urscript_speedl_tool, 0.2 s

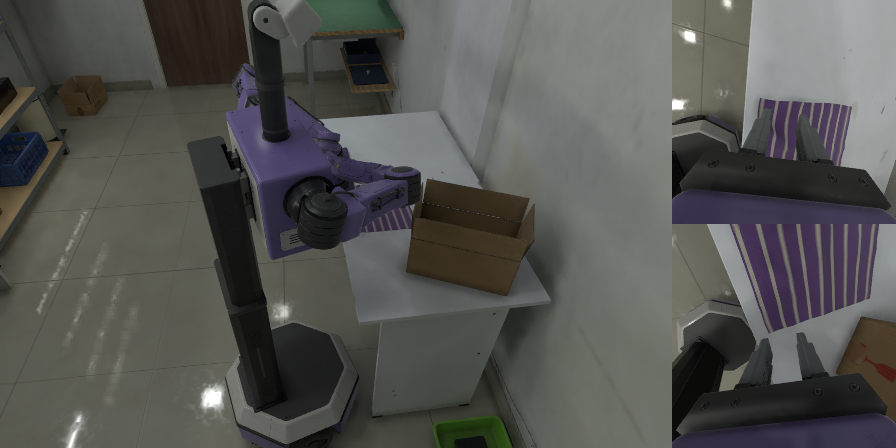R 44 1015 1151, 32 95 -2, 95 -32 8, 36. L 24 1015 1381, 28 91 31, 95 -31 8, 36. Base. Camera 1102, -1 68 73, 100 1 0

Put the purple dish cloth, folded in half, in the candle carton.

speedl(in_tool([0.032, 0.133, -0.024, 0.26, 0.04, 0.00]), a=5) # right
rq_move(158) # right
speedl(in_tool([0.007, 0.130, -0.020, 0.29, -0.24, 0.03]), a=5) # left
rq_move(156) # left
set_base([0.000, 0.000, 0.00])
